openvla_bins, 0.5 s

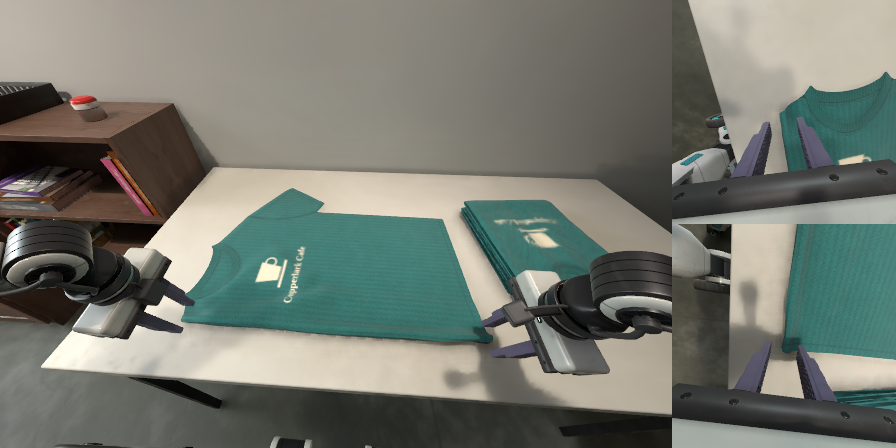R 307 220 432, 1 60 80, 7 -80 60, 42. L -323 189 465, 1 60 80, 7 -80 60, 42. Base. Camera 507, 0 -71 -70

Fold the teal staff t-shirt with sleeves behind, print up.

128 101 119 120 126 129 89 129 101 119 119 128 128 89 128 128 128
